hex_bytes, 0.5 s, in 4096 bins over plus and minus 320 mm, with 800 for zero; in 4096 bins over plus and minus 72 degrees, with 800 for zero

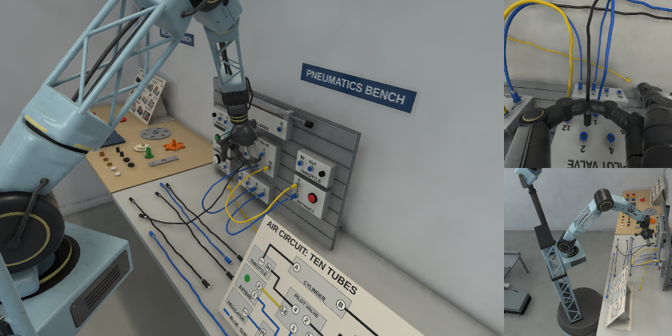R 6 541 1007, 16 98 15, -67 0 74, 0, tips 0 -12 159, 30 94 177, 0 9 161, -30 94 176. Base. Camera 769, 3 49 87, 100 -5 0

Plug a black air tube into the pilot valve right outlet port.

7BF7EA7EE800800800FFF800800800800800800800800800800800800800800800
